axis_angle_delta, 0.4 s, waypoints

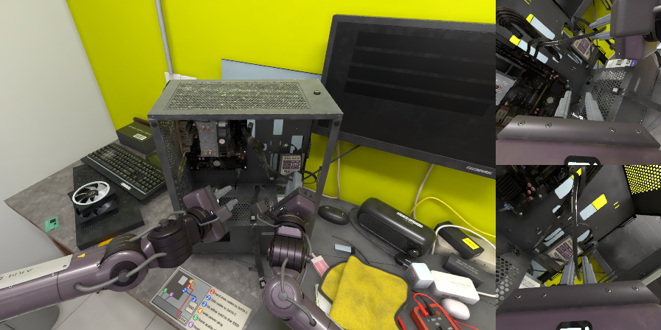R 617 -122 262, 97 -21 12, -21 -49 84, 13. L 575 47 242, 85 -44 -29, -47 -40 -78, 26. Base. Head 0 38. Camera 142 1 680, 79 0 -61, 0 -100 0

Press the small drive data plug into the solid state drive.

right position: -0.5 0.3 1.0; rotation: -0.09 -0.99 -0.04 13.1
left position: 0.0 0.0 -0.1; rotation: -0.41 0.88 0.25 0.1
